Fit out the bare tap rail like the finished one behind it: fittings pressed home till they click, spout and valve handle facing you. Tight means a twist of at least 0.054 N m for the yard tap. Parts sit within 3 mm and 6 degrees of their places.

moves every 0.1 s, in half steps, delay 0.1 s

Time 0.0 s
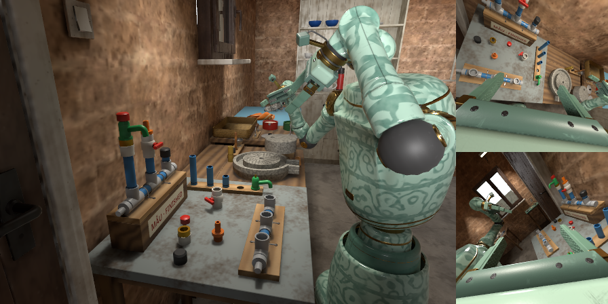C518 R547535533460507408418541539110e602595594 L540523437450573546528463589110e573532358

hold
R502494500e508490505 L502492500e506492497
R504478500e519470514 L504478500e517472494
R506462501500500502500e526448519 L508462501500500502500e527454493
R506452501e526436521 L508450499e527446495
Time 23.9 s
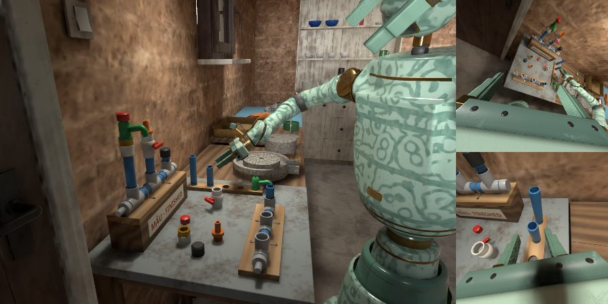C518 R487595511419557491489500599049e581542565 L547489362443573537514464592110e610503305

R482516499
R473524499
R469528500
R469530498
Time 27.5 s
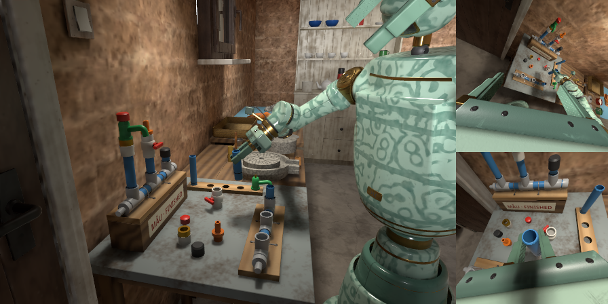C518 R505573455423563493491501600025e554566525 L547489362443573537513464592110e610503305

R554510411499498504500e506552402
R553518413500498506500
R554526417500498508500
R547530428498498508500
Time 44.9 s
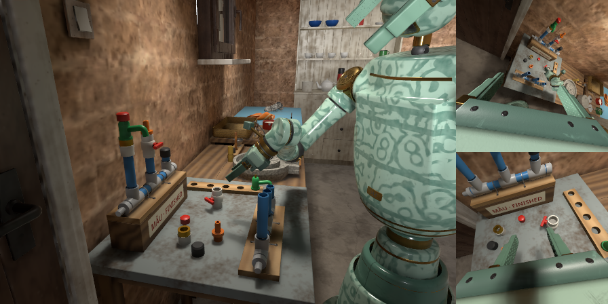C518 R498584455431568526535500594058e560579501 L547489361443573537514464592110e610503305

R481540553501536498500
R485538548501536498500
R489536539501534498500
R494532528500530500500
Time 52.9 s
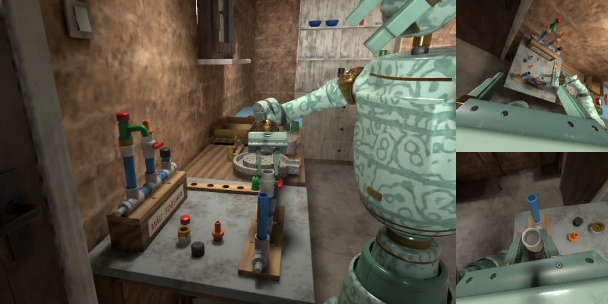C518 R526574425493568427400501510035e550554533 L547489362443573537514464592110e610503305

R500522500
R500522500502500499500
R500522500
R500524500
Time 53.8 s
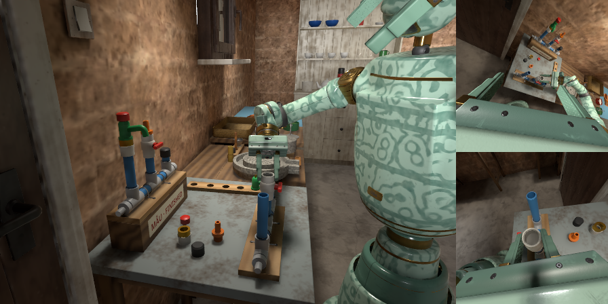C518 R526575425493567426400500510035e550554533 L547489362443573537514464592110e610503305

R500506500
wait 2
R500504500
R500500500
R500498500
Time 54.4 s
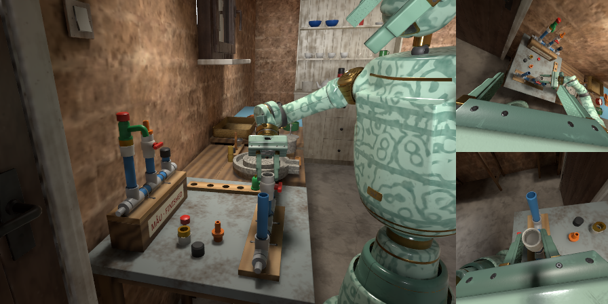C518 R526575425493568427400500510035e550554533 L547489362443573537514464592110e610503305

hold
hold
hold
R500496500
hold
hold
R502498501
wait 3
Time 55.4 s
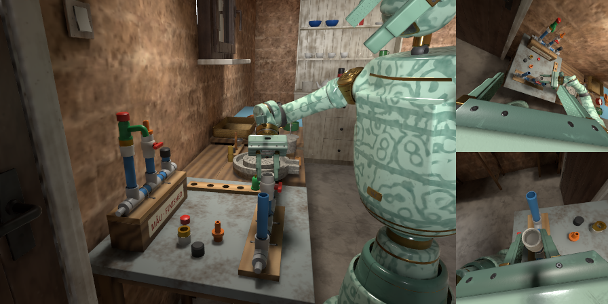C518 R526575425493568427400501510035e550554533 L547489362443573537514464592110e610503305

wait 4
R502498501500500500523
hold
R502500501
hold
R499498502
R500484506
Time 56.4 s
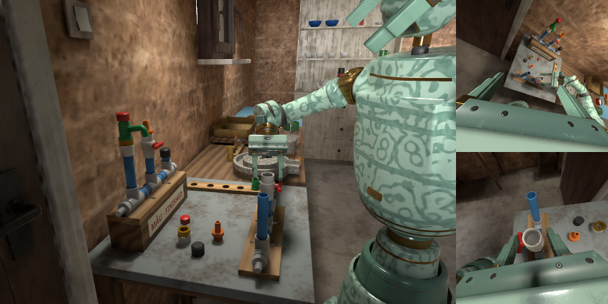C518 R526574425493568427400501510058e550554533 L547489362443573537514464592110e610503305

R499472512500502500500
R491468526502508501500
R478472542502514499500
R458482553502520499500
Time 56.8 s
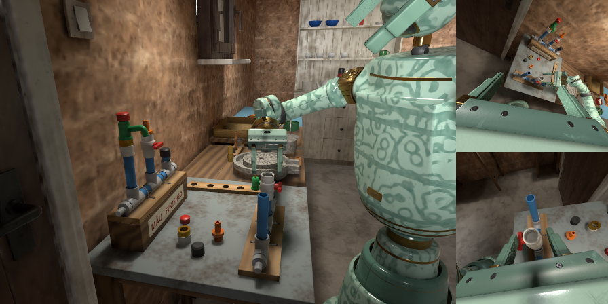C518 R524569430490569428401500514058e550549537 L547489361443573537514464592110e610503305

R442500552502522501500
R431526539502524501500
R430552522499524502500
R435570501498524501500
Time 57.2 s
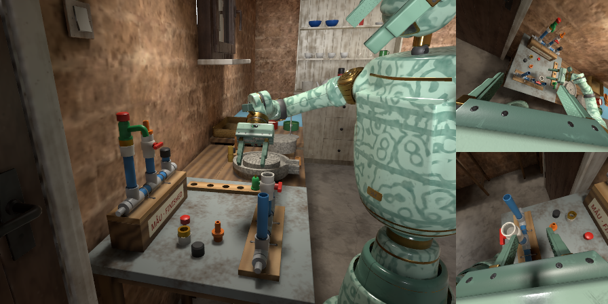C518 R511571439478569432405501531058e553549541 L547489362443573537514464592110e610503305

R444580485498526501500
R456586473499526502500
R468586466499522502500
R477576465499518502500
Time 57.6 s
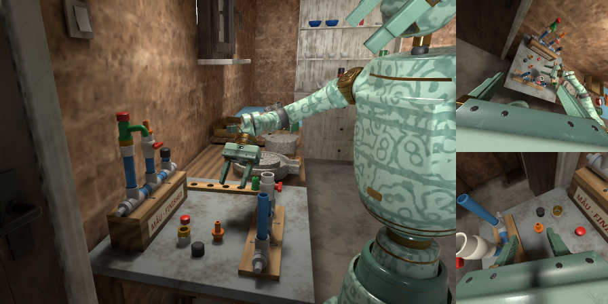C518 R499589436466568436412501548058e554560532 L547489362443573537513464592110e610503305

R484562469501512502500
R490542476501508502500
R495524486
R500512494
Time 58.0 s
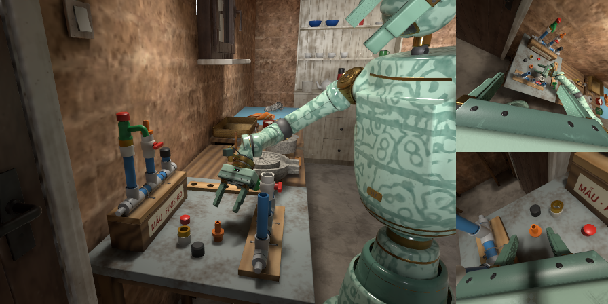C518 R495601430460568439416500555058e554566525 L547489362443573537514464592110e610503305

hold
hold
hold
hold
R494512492498500499482
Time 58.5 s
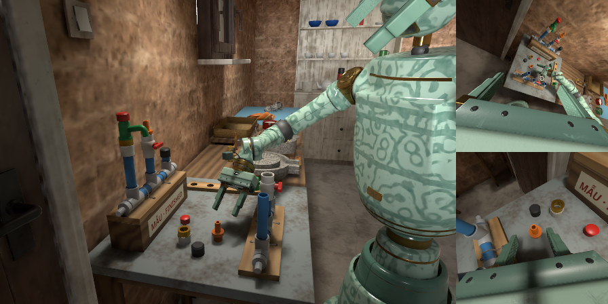C518 R495602429459568439417500555058e554566525 L547489362443573537514464592110e610503305

R485526486
R481538480
R480542476
R485534479
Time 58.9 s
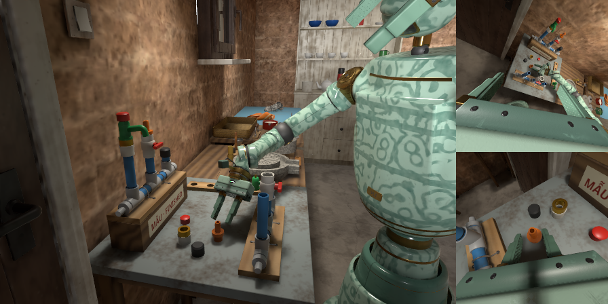C518 R491610425460568438416500555040e553569519 L547489362443573537513464592110e610503305

R492520485
R498508493
hold
hold
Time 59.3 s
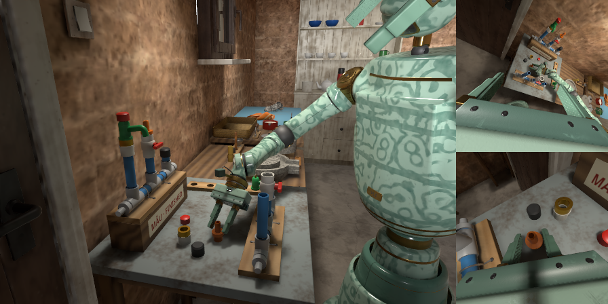C518 R489612423460568438417500555040e553569516 L547489362443573537514464592110e610503305

R500500500501500498460
hold
hold
hold
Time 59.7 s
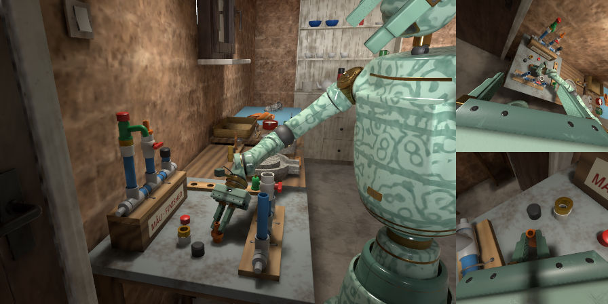C518 R489612423460568438417501555016e553569516 L547489362443573537514464592110e610503305

hold
hold
R501484502e502502501
R501466504e498496506
R500442508
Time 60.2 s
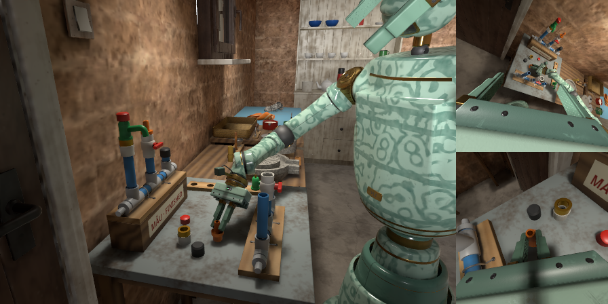C518 R489609423460568439417501555016e553569516 L547489362443573537514464592110e610503305

R503426513502500501500
R506412516502500499500
R508404515503500497500
R514400510502502499500
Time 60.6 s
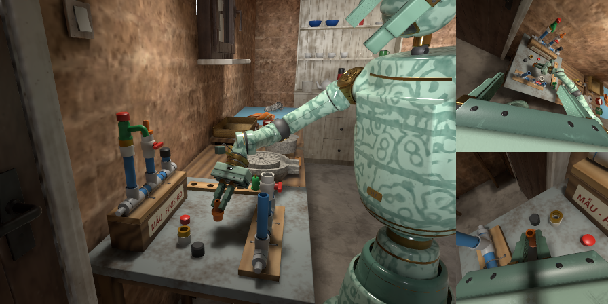C518 R491591427460570440417500555016e549561522 L547489362443573537514464592110e610503305

R519400507
R529402502501504498500
R538408496501504498500
R551416489500504500500
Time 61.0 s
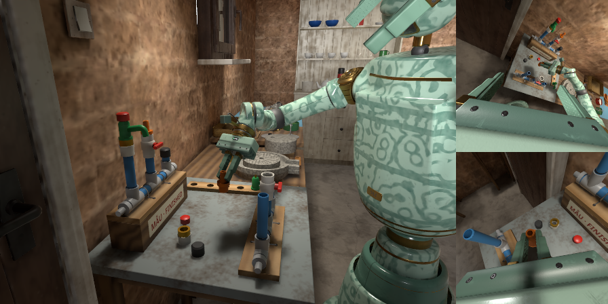C518 R497570427459570442418500558016e544552524 L547489362443573537514464592110e610503305

R566428485
R582448487498500499500
R590468490498498501500e498496499
R582488496498496501500
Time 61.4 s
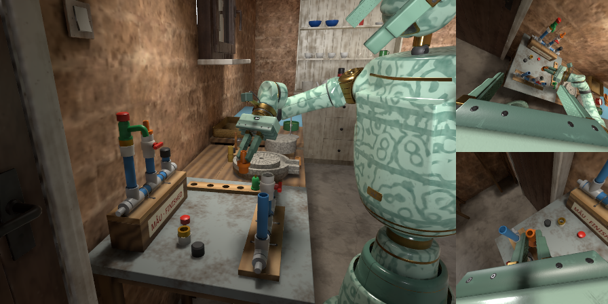C518 R514558425458569441419500558016e542547524 L547489362443573537514464592110e610503305

R570502501498494499500
R549508503498494499500
R529510502
R512506501500498500500
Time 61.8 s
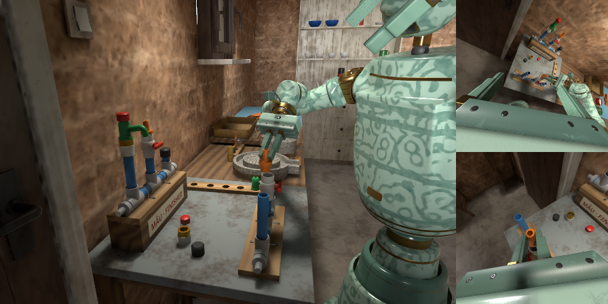C518 R525560425459568439417500556016e544549526 L547489362443573537514464592110e610503305

hold
R502500501
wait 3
R501502502
R504508507501500498500
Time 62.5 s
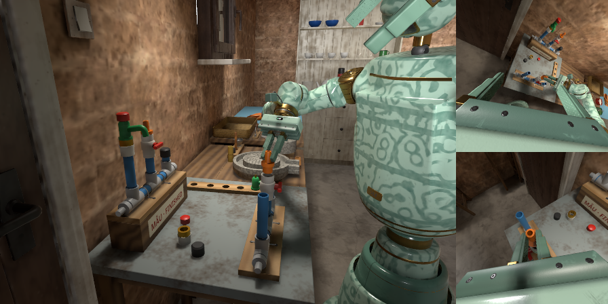C518 R525560425460568439417500555016e544549526 L547489362443573537514464592110e610503305

R504514509
R503522505
R502528501
R502530501
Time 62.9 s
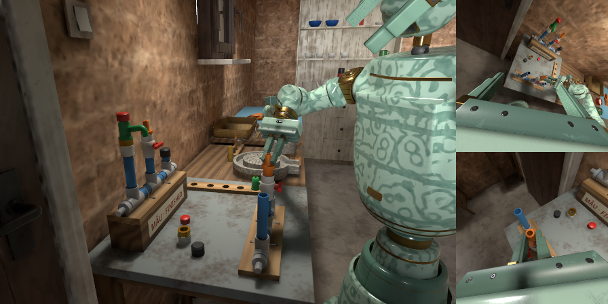C518 R526564427460569439417501555016e546552528 L547489362443573537514464592110e610503305

R502524501
R502514501
R502518501
R500522500
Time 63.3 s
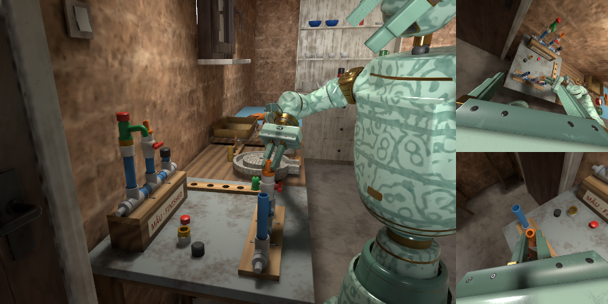C518 R526567427459567439417500555016e548554529 L547489362443573537514464592110e610503305

R500526500
R500528500
hold
R501528498
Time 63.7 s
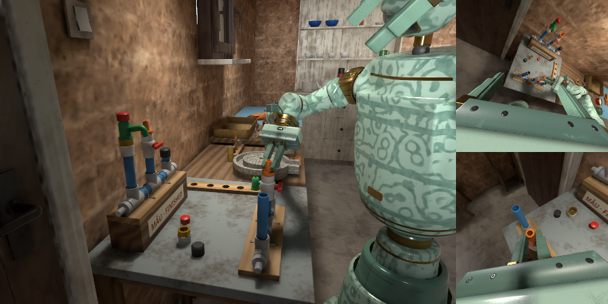C518 R526567427459566438417500556016e548554529 L547489362443573537514464592110e610503305

R501522498
R501512498
R501506498
hold
hold
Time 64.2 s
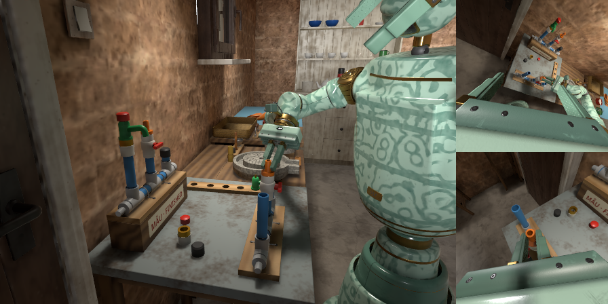C518 R526567427459568439417500555016e548554529 L547489362443573537514464592110e610503305

hold
hold
R502504501
R502500501
R502498501
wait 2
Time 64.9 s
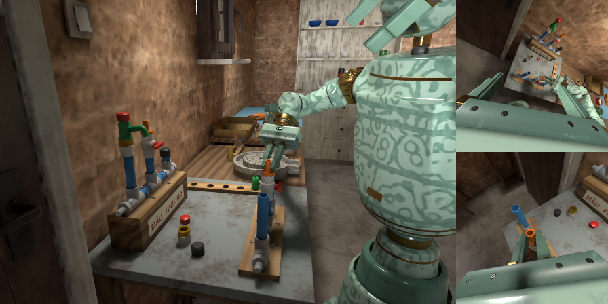C518 R525567427460568439417501555016e547553528 L547489362443573537514464592110e610503305

hold
R502496501
hold
hold
R502498501500500500500
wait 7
R502498501500500500524
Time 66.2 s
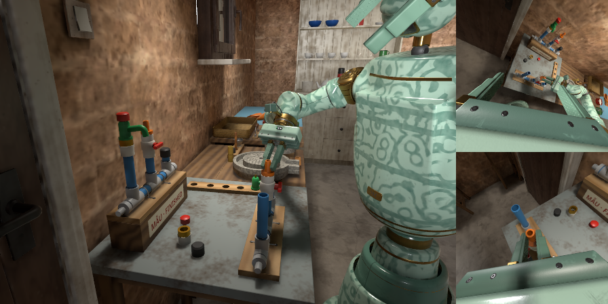C518 R525567427460569439417501555016e547553528 L547489362443573537514464592110e610503305

hold
hold
hold
R501496502500500500518
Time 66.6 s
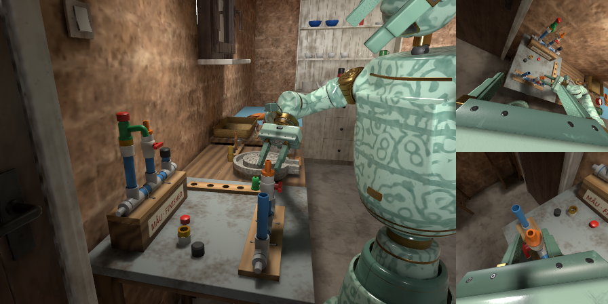C518 R526567427460569439417501555040e547553528 L547489362443573537514464592110e610503305

R505480505
R506462510498502499500
R496442513498506501500
R479434515495512503500
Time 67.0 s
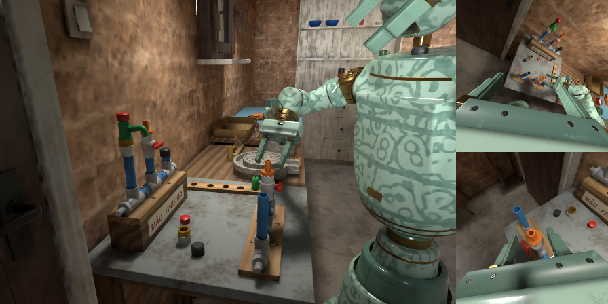C518 R526561428459568439418501557058e545548529 L547489362443573537514464592110e610503305

R452448516495518505500
R425472515494524507500
R409500514494528507500
R401526514495528505500
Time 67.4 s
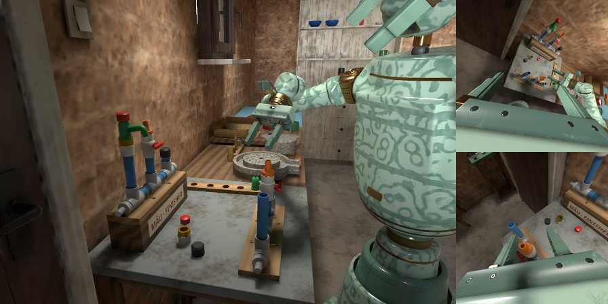C518 R514552431448564443427501568058e544545529 L547489362443573537514464592110e610503305

R406552511496526505500
R415568506498522506500
R427580501499520504500e513550477
R439588496499518504500e514552471
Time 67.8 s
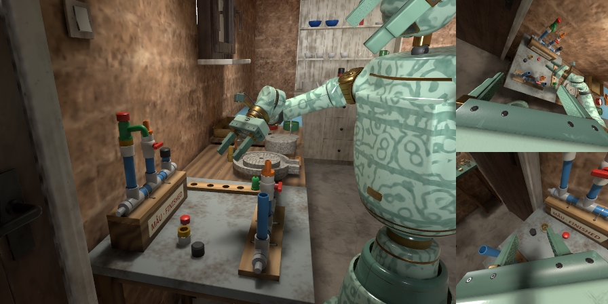C518 R493564433436561453441501581058e546553525 L547489362443573537513464592110e610503305

R447592490499514504500e515548469
R454596485499512502500
R462600481499512502500
R467598476499510504500
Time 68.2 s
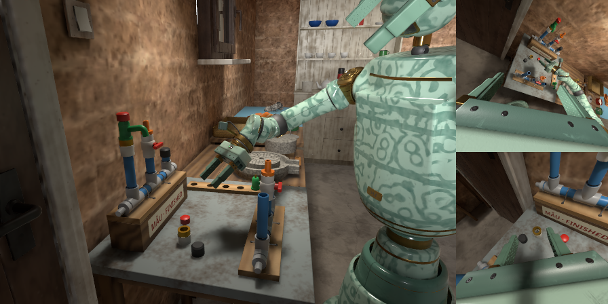C518 R481584431431560460450501587058e548563517 L547489362443573537514464592110e610503305

R473588476499506504500
R479572478499506504500
R486548484
R492530490
